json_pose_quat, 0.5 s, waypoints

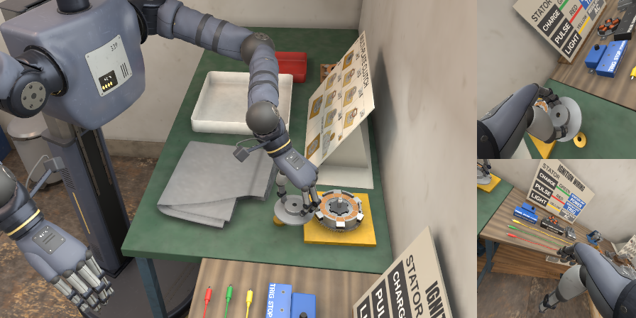R 415 -447 1052, 0 0 -100, 100 0 0, 96, tips 15 -12 123, 21 106 124, 4 106 125, -13 107 122, -28 104 102. L 639 -22 952, 0 0 -100, -99 17 0, 41, tips 15 -18 124, 24 -73 125, 6 -73 125, -10 -43 56, -22 -41 51. Camera 892 -688 1705, -39 65 -65, 87 49 -4
{"right": {"position": [0.415, -0.447, 1.052], "rotation": [0.001, -0.707, -0.707, 0.000], "gripper": 0.096, "thumb": [0.015, -0.012, 0.123], "index": [0.021, 0.106, 0.124], "middle": [0.004, 0.106, 0.125], "ring": [-0.013, 0.107, 0.122], "little": [-0.028, 0.104, 0.102]}, "left": {"position": [0.639, -0.022, 0.952], "rotation": [0.001, 0.645, -0.764, 0.003], "gripper": 0.041, "thumb": [0.015, -0.018, 0.124], "index": [0.024, -0.073, 0.125], "middle": [0.006, -0.073, 0.125], "ring": [-0.010, -0.043, 0.056], "little": [-0.022, -0.041, 0.051]}}

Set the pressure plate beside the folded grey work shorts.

{"right": {"position": [0.415, -0.448, 1.052], "rotation": [0.000, -0.712, -0.702, 0.000]}, "left": {"position": [0.572, -0.094, 0.913], "rotation": [0.001, 0.626, -0.780, -0.001], "gripper": 0.026, "thumb": [0.016, -0.035, 0.121], "index": [0.023, -0.064, 0.123], "middle": [0.006, -0.065, 0.123], "ring": [-0.010, -0.044, 0.056], "little": [-0.021, -0.042, 0.052]}}
